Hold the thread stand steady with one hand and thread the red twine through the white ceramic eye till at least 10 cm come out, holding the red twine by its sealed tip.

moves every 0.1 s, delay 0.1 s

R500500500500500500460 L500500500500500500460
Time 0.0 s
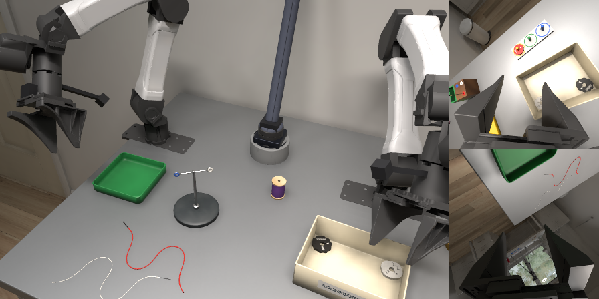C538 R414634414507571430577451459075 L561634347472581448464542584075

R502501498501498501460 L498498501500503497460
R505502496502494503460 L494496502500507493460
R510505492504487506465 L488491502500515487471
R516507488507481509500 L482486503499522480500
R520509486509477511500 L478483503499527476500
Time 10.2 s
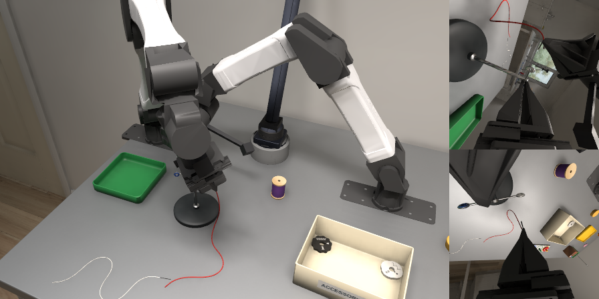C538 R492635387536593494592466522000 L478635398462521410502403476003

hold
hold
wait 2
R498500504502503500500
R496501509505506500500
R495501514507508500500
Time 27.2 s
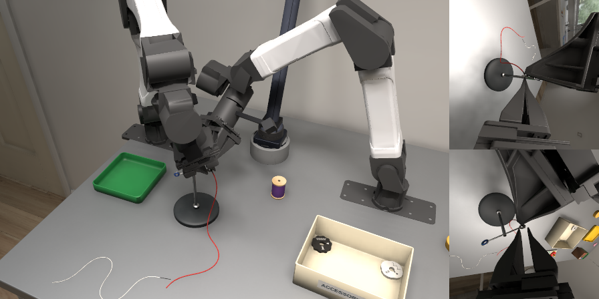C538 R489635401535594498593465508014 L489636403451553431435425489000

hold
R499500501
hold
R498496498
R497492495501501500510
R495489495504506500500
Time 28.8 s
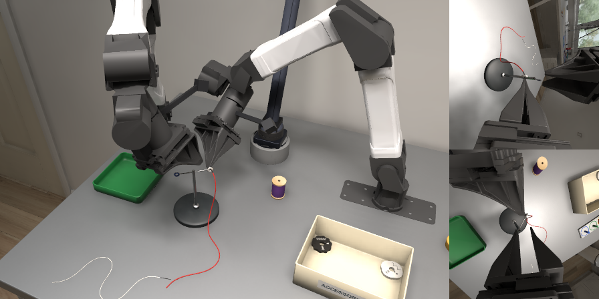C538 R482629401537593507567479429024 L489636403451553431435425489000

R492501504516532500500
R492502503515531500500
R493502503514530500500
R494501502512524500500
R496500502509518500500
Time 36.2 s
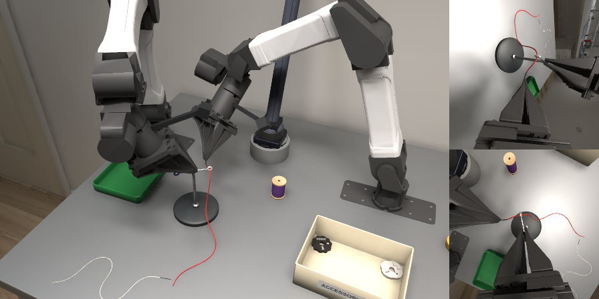C538 R481636401542590511512506401005 L486639414449569449432431475000

L496513519520505499500
L496513518520505498500
L496514518520505498500
L496516519520504498500
L496520520520504499500
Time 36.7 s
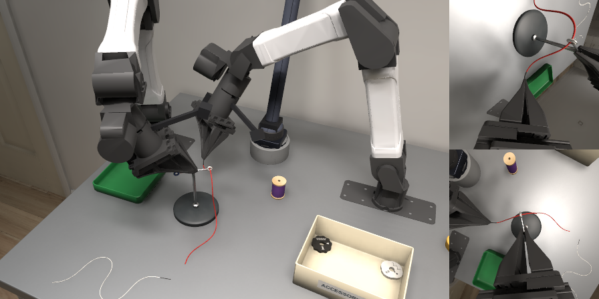C538 R481636401542590511512506401005 L485646422449583477427444460000

L496524520520504499500
L495526520519505499500
L495524519518505499500
L496521516515504499500
L497515511511502499500
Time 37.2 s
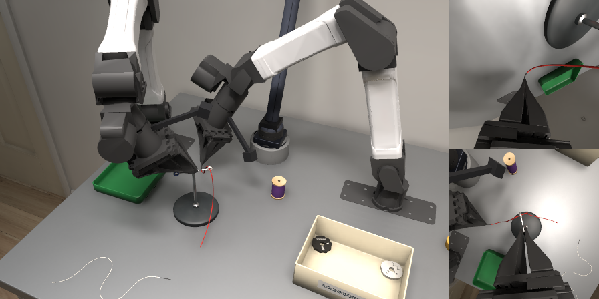C538 R481636401542590511512506401005 L483657432450587507423460451000

L498509506506501499500
hold
hold
hold
hold
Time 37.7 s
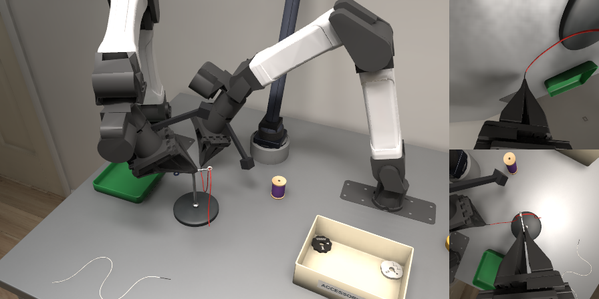C538 R481636401542590511512506401005 L482659434452586514422464450000

hold
R500500501500500500520 L500500500500500500525
hold
hold
hold
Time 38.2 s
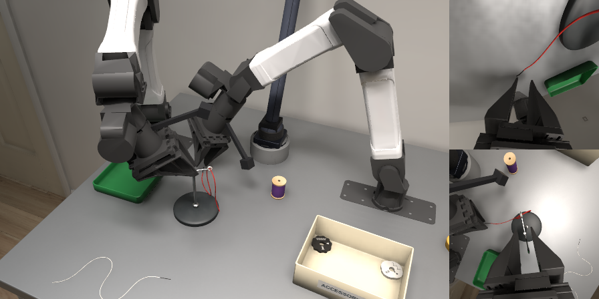C538 R481636401542590511512506401025 L482659434451586514422464450025

L501499500
L503496499
R499498500 L507491498
R498495499499500500500 L512485500
R496490498498500500500 L519479502501499500520
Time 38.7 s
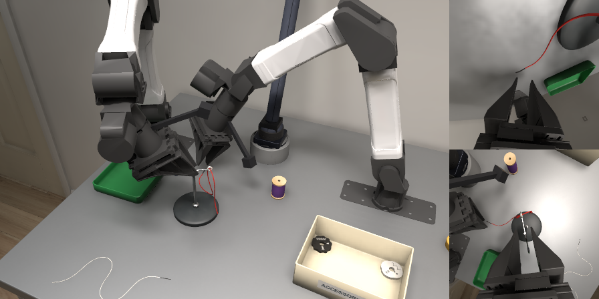C538 R481636401542590510511506401025 L485656434451586514421464450025

R492484497497500500500 L528475506
R484481497495500499520 L536473510500500500500
R474480496493499499500 L541474512
R465481496491499499500 L537478511
R456481496490500499500 L529483508
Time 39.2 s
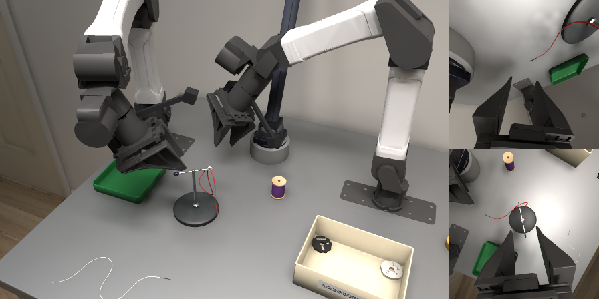C538 R474629400543590504512498401045 L498646437451586514422464450045

R456483497490500499500 L519489506
R465487498492500499500
R478492499495500499500
R489496499 L501500499
hold
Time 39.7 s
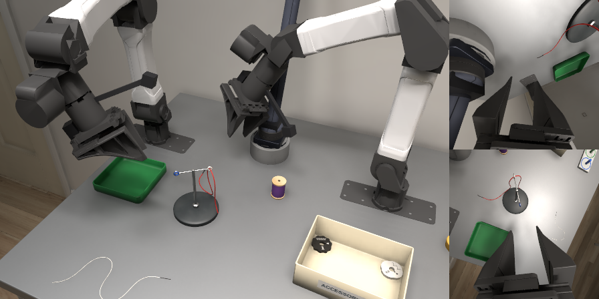C538 R458623398544589492511486402045 L504642439451586514422464450045

hold
hold
hold
hold
hold
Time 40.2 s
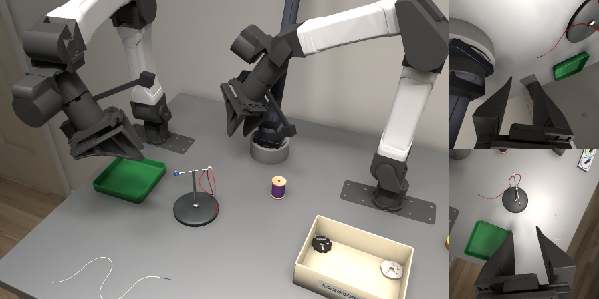C538 R457623398544589492511486402045 L504642439451586514422464450045

hold
hold
hold
hold
hold
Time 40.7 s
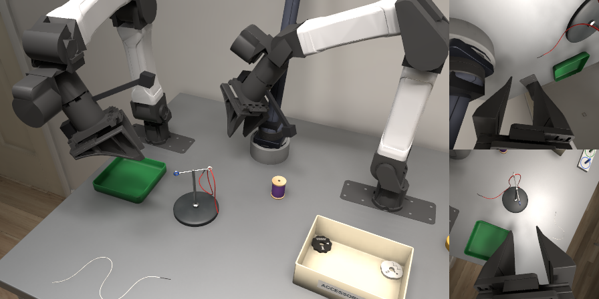C538 R457623398544589492511486402045 L504642439451586514422464450045

done
